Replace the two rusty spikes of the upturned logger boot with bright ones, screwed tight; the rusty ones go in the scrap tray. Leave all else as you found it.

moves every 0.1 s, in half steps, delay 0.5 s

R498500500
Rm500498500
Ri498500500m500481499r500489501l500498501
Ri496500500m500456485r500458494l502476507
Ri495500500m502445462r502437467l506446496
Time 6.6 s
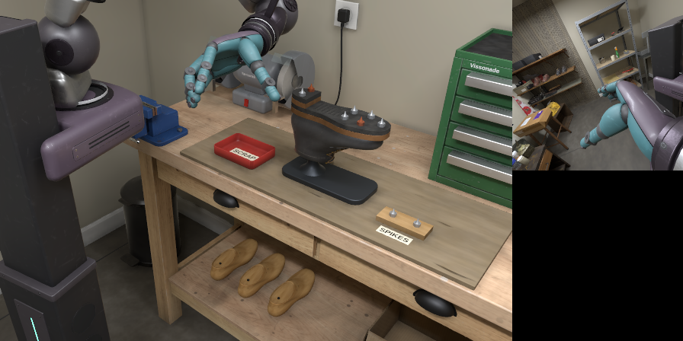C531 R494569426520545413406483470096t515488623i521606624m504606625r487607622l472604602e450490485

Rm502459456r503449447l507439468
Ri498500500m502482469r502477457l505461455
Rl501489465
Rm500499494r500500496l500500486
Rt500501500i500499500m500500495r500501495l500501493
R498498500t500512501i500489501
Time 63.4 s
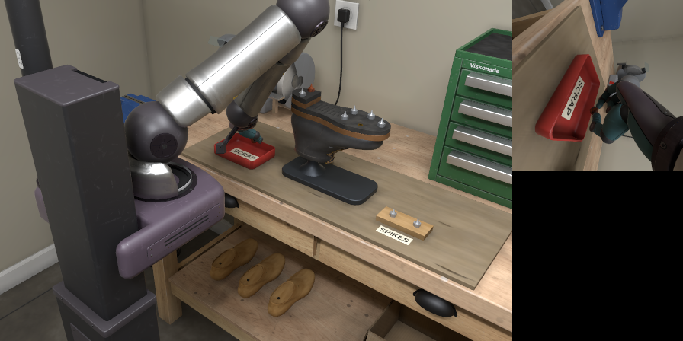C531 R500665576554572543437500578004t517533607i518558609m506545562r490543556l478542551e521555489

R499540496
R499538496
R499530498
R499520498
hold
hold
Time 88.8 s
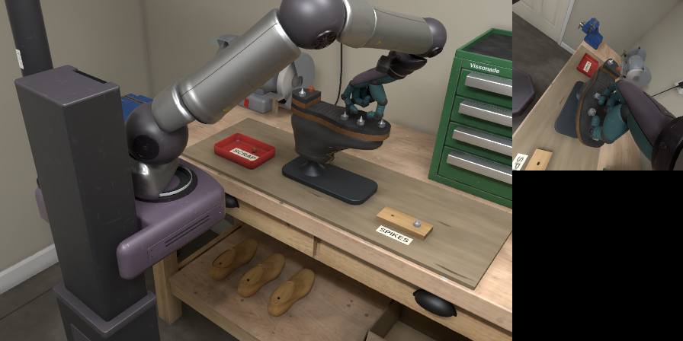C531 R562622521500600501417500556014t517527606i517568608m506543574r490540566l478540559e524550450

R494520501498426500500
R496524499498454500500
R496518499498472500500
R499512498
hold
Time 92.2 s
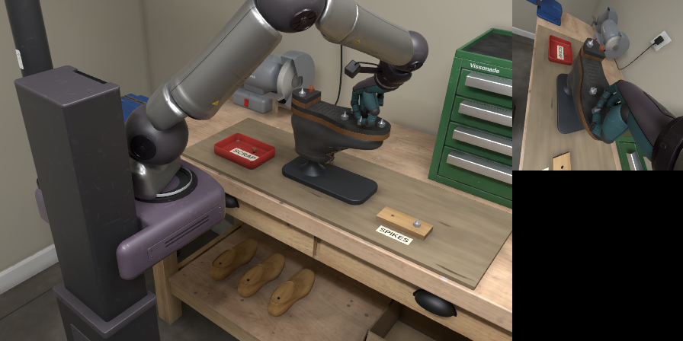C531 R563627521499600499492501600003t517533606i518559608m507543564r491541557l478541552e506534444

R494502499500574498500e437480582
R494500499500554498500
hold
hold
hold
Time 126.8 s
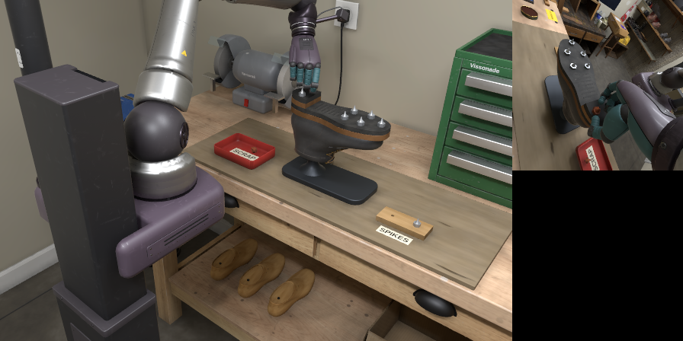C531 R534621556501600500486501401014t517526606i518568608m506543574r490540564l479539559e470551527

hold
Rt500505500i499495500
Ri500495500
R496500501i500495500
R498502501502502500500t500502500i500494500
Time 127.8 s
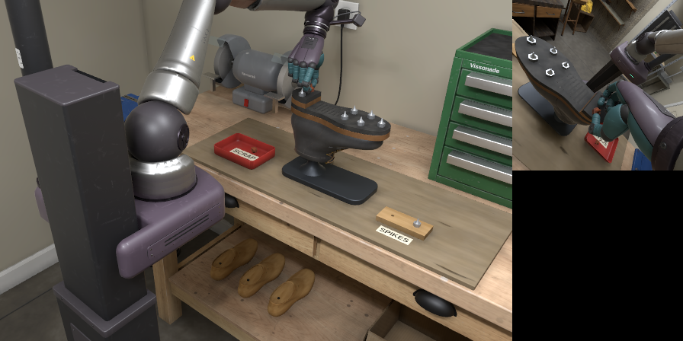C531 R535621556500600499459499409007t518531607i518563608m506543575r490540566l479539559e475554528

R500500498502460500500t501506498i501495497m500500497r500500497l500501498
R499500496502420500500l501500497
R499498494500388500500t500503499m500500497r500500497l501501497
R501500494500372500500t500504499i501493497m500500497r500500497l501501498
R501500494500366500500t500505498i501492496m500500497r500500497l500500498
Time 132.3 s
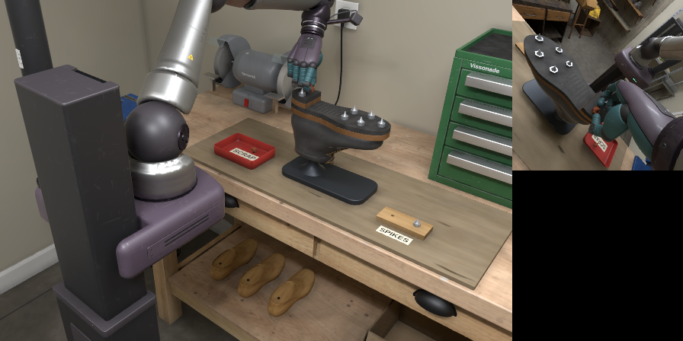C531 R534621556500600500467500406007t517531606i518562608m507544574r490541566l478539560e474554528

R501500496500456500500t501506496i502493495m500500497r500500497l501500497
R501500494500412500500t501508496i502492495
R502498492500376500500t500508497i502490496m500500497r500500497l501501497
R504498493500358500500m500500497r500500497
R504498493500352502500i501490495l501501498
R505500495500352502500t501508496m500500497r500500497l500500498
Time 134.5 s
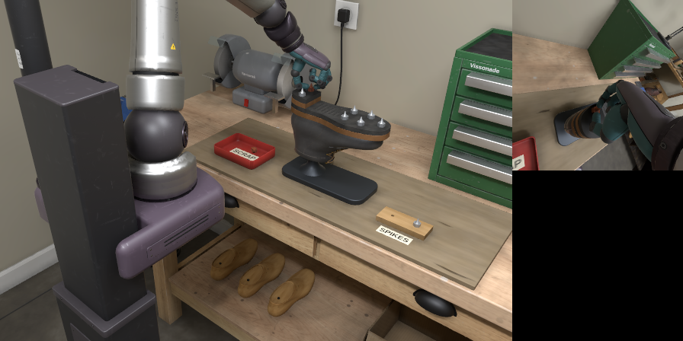C531 R535621555500600500599500510004t518533606i518559608m507545563r490542556l478542551e456523494

R494498501498654500500t500496500i499506499m500498507l500499503
R494498501498654500500t500499500m500498507r500499507l501498506
R496498501500656500500m499500506l501499503
R496500501500656500500m499501504r500500504l500500503
R498500501500656500500r500500502l500500502
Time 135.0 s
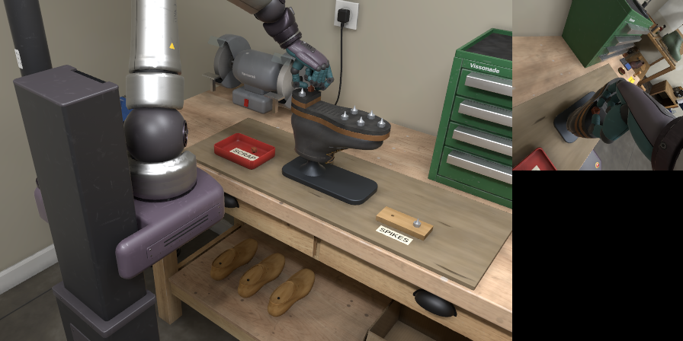C531 R535621555500600500589501455012t518527606i518564608m507544564r490541557l478541552e454530507

R498500501500648502500m500500502r500500502l501499502
R500498500500608502500m500500501l501500501
R500496498499562504500l501500501
Rl500500501
R499498498
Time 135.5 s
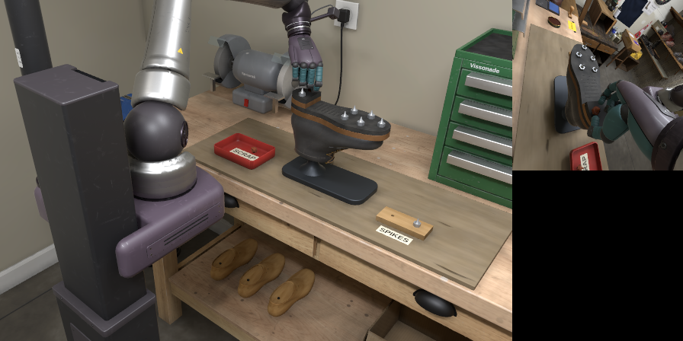C531 R534621556501600501506501400015t518526606i517568608m506543573r490541564l478540558e465548526

hold
R499500498500502500500
hold
hold
R496500499t500505500i500495500
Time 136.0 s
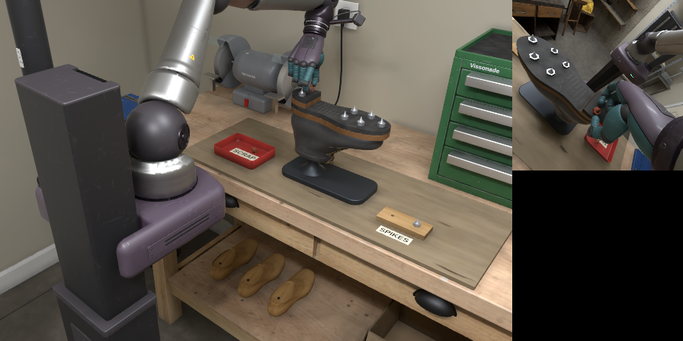C531 R535621556500600500460500409015t518526606i518567608m506543574r490540566l479539559e475555529

R496502499
hold
Rt500502500i500495500
Ri500495500
Rt500502500i500495500
Rt500503500i501495500
R499500498502494500500t500503500i500497500
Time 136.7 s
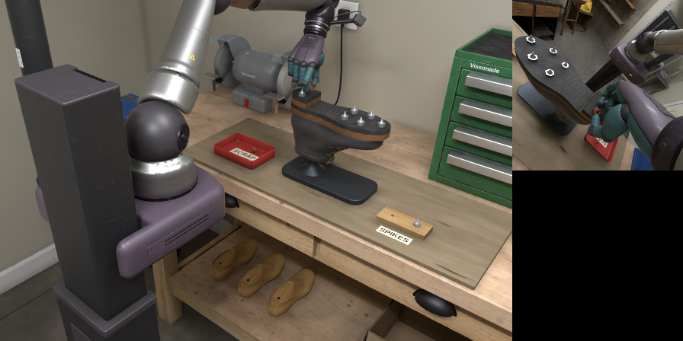C531 R534621556500600499459499409009t518530606i518565608m506543574r490540566l479539559e475555529

R499500496502460500500t500500499i500499499
R499500494502420500500t500502498i500497497m500500498r500500499l500500499
R499498494500388500500i501496497m500500497r500500497l501500497
R502498492500372498500t500503499i501495498m500500497
R502498492500366500500m500500497r500500497l501500497
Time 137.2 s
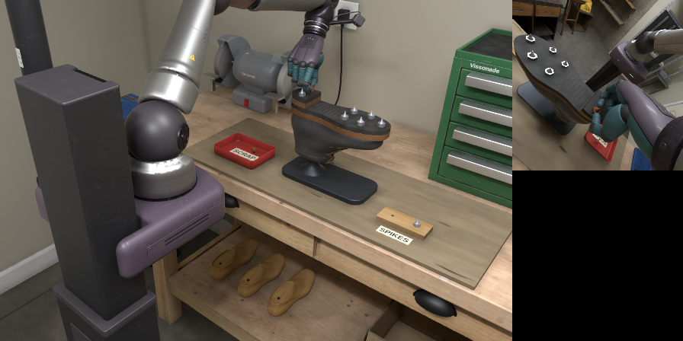C531 R534621556500600499459499409004t518533607i519559608m506543574r490540566l479539559e475555529

R504498493500364500500t500503499i501494498m500500497r500500497l500501498
R503498495500364500500t500504498i501493497m500500497l500501498
R505498495500364500500t500505498m500500497r500501498l500501498
R505500497500364498500t501506497i502492496r500501498l500501498
R505500497500364498500t501507497i502491496m500501498r500501498
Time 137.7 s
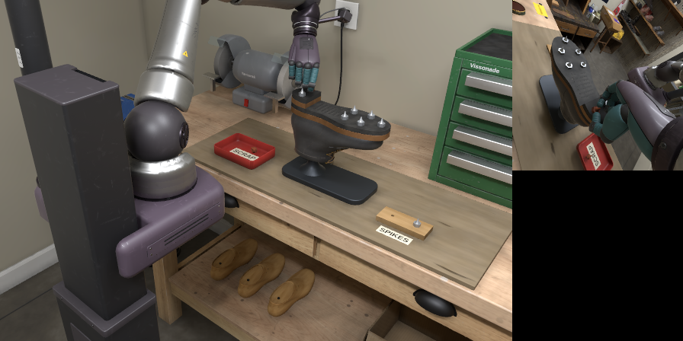C531 R534621556500600500515500401003t518533606i518560608m506543571r490540563l479539557e462545524

R502500499500366498500
R502500500500372500500t501508496m500501498r500501498l500501498
R500500500500406498500
Rt502508496i501491495m500501498r500501498
hold
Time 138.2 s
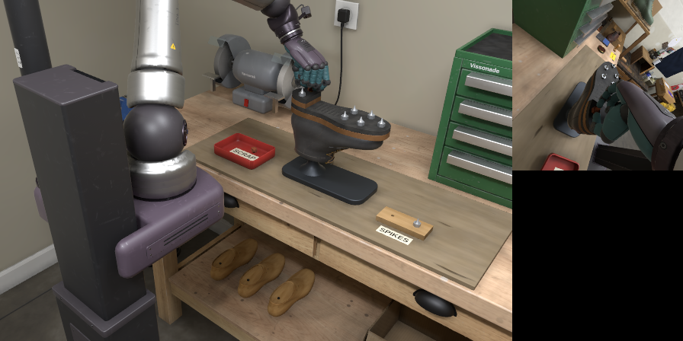C531 R535621555499600500588501452003t517533606i519559608m506543566r490541560l478541554e454530506

hold
hold
hold
Rt501506497i501493496r500501499
R498498500500508502500t500502499i500497499r500500499
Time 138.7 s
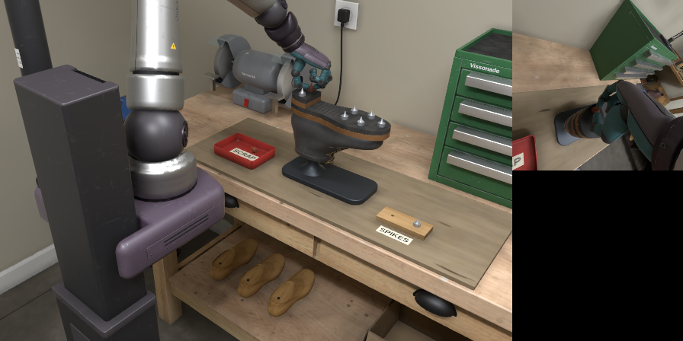C531 R536621555500600500598500517004t517533606i518559608m506545564r490542557l478542551e457522492

R499498498500548502500t500499500i500501500r500499500
R497498497500592502500t500496500i500503500r500500501
R496498499500630500500t500494501i499505500
R494498501500648498500t500493501i499509499m500499505r500498503l501498502
R494498501499654498500t500496500i499506499m500500506r500497504l500499503e509586624
R494498501499656498500m500500506r500498506l500498506
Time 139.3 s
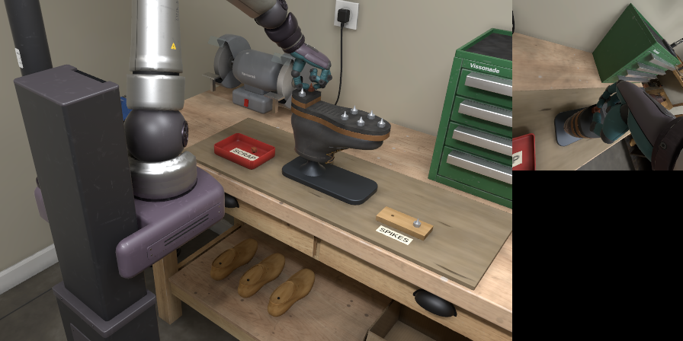C531 R535621555499600500600501508005t517533606i518560608m506545563r490542556l478542551e457523493

R494498499498656500500m500499505
R496498499500658500500i500499500m500499504r500501503l500500503
R496500501500656500500m500499504r500500502l501500502
R498500501500648502500r500500502
R500500500500608502500
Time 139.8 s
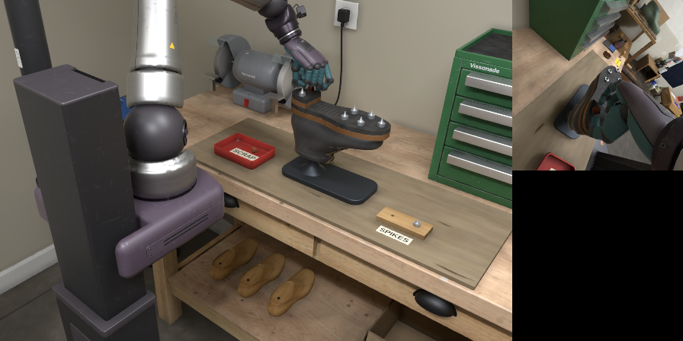C531 R535621555500600500563500422016t517526606i517568607m506545570r490540562l478540556e455536514

R500498498499564504500l500500501
Rr500500501
hold
hold
hold
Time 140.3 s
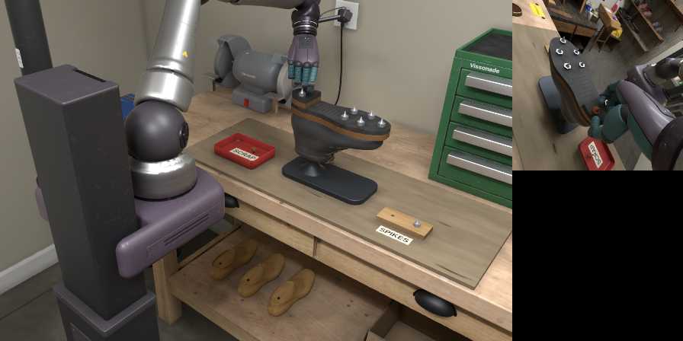C531 R534621556501600500479500402015t517526606i517568607m506543574r490540565l479539559e470552528

R500500498t501505500i501496500
hold
Ri500495500
R501500496t500502500i500495500
hold
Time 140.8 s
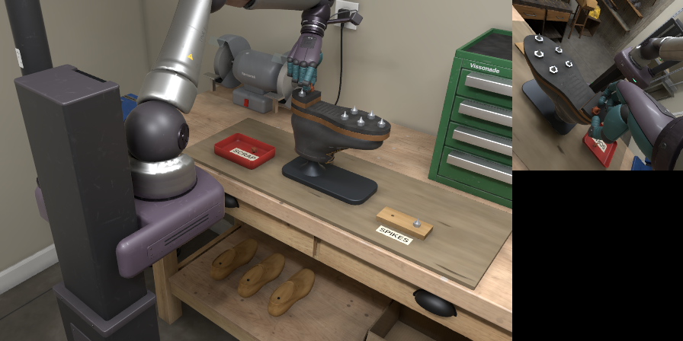C531 R534621556500600500467500406015t517526606i517567607m506543574r490540566l479539559e473554529

Rt500502500i501495500
Rt500503500i501495500
R499500496500494500500t500501500i500499500
R499500496500456500500t500501498i500498498m500500499r500500499
R501500494500412500500t501505497i501495496m500500497r500500497l500500497
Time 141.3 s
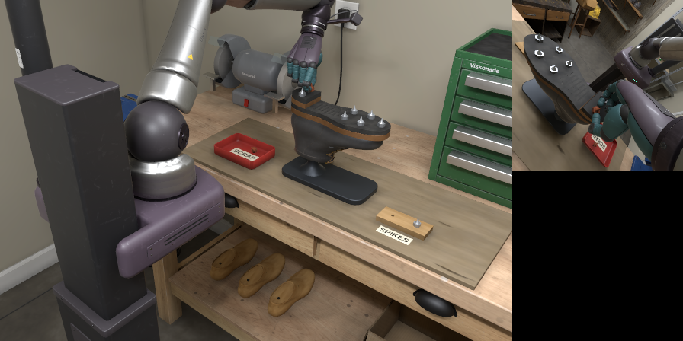C531 R534621556499600500467500406006t518531606i518561608m506543574r490540566l479539559e473554529

R501498494500376500500t500506497i501493496l501500497
R502498492500360500500i501494497m500500497r500500497
R502498492500354500500t501507497i502492496m500500497r500500497l501501498
R504498493500350500500i502491496m500500497l500500498
R503498495500350500500t501507497m500500497r500500497l500500498
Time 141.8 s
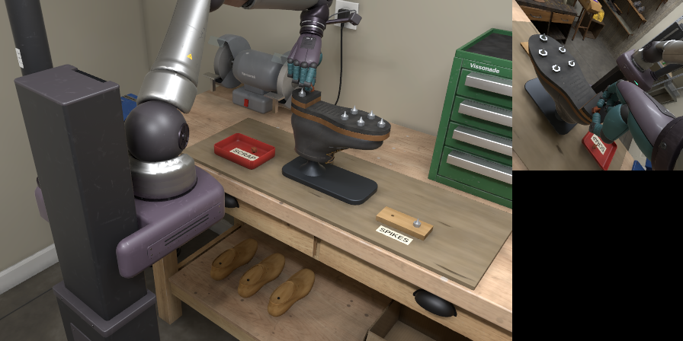C531 R534621556499600500492500400004t518533606i518559607m506544572r490540564l479539558e470552528

R505498495500350498500m500500497r500500497l500500498
R505500497500350498500
R502500499500358498500m500500497r499501498l500501498
R502500500500396498500
R500500500500440498500
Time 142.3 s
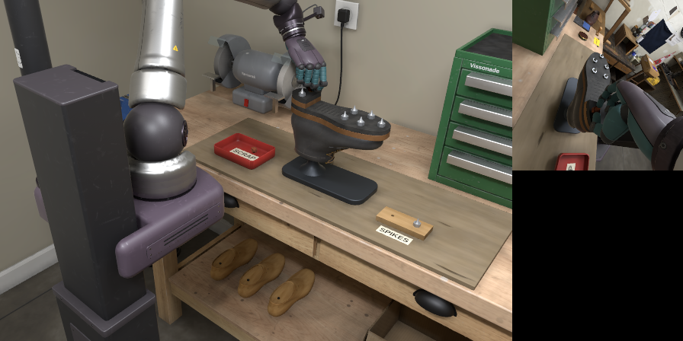C531 R535621555499600500579501438003t517533606i519559608m506544568r491540560l479540555e455535514

Rm500501498r500501498l500501498
hold
hold
Rr500502499
Rt501506497i500493496r500501500
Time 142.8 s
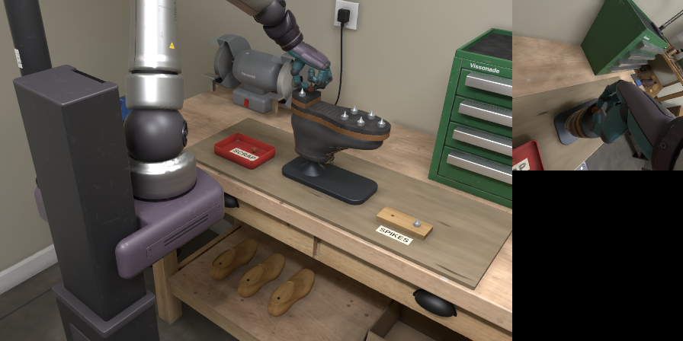C531 R535621555500600500600500507003t517533606i519559608m506544564r490541558l479541552e456524495

Rt500502499i500498499
R499498498500508502500t500499500i500501500r500499500
R499498498500548502500t500496500i500503500r500499500
R499498498500592500500t500494501i500505500
R496498499500630498500t500494500i499508499m500499505r500499504l501498502
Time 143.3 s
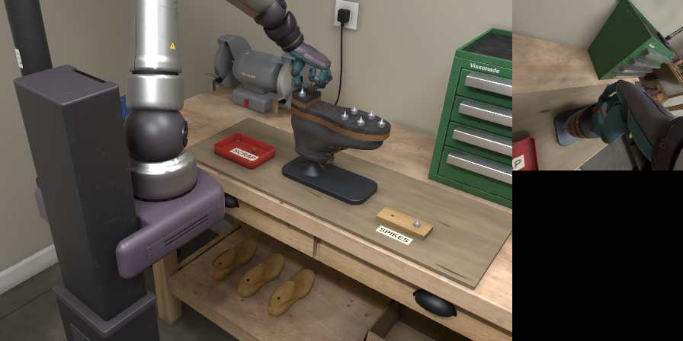C531 R535621555500600500599500510004t517533606i519559608m506545563r490542556l478542551e456523494

R494496501500646498500i499506500m500498507l500498505
R494498501500654498500i499503500m500499508r500499507l500499504
R494498499500656500500m500500506l500499506
R494500499500656500500m500501504r500499503
R496500501500656502500r500500502
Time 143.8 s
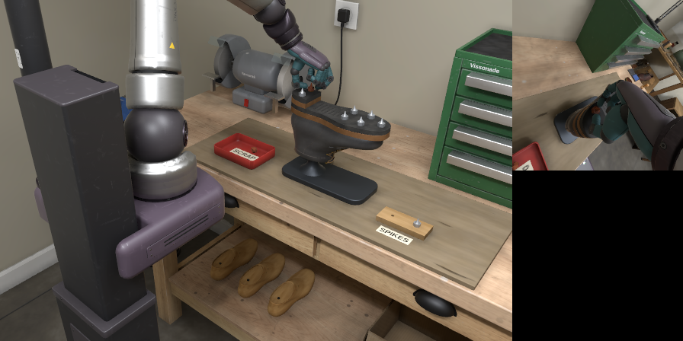C531 R535621555499600500597501474012t517528606i518565608m506544564r490541557l478541551e454528503

R498500501500656502500r500500502l500500502
R500498502500648502500m500500501
R500498500497608503500
Rr500500501
R499498496500526502500
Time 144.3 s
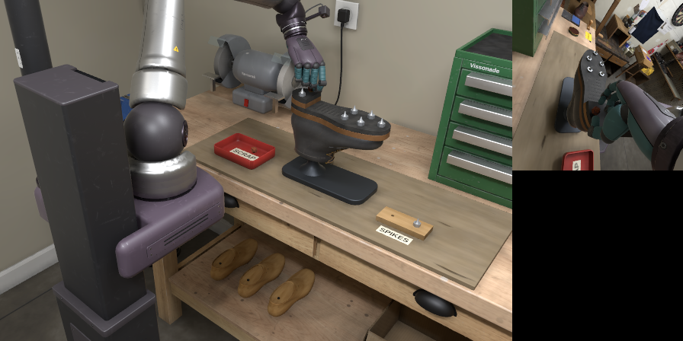C531 R534620556501600501526501404015t517526606i517568608m506544573r490540564l478539559e460545524

hold
hold
hold
R496500499t500505500i500495500
hold
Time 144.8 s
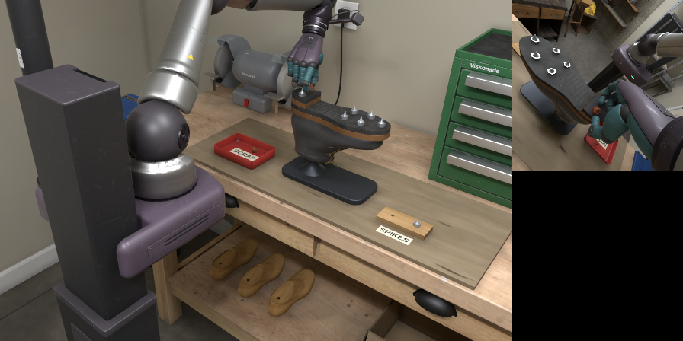C531 R534621556500600499460499408015t517526606i518568608m506544574r490540566l478539560e474555529

Ri500495500
Ri500495500
Rt500497500i500495500
Ri500495500
Ri500495500
R499500496500494500500t500501500i500499499
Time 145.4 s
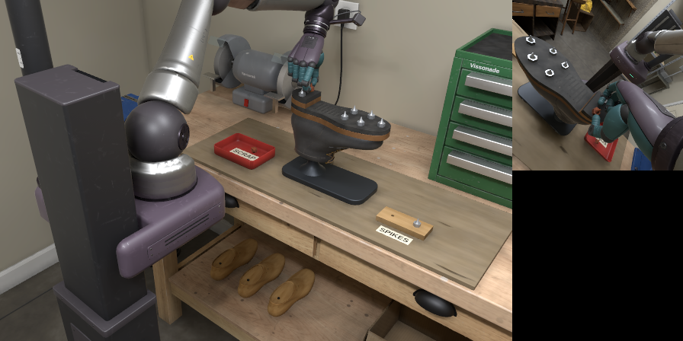C531 R534620556500600500459500409009t517530606i518564608m506544574r490540566l478539560e474555529

R499500496502460500500t501504499i501497498m500500499r500501499l501500499
R501500496502420500500t501507498i501495497m500500497r500500497l501500497
R501498494500388500500t501508497i502493496
R501498494500372500500i501493496m500500497r500500497l501500497
R503498495498366500500t500507497i501490495m500500497r500500497l501500497e421424444
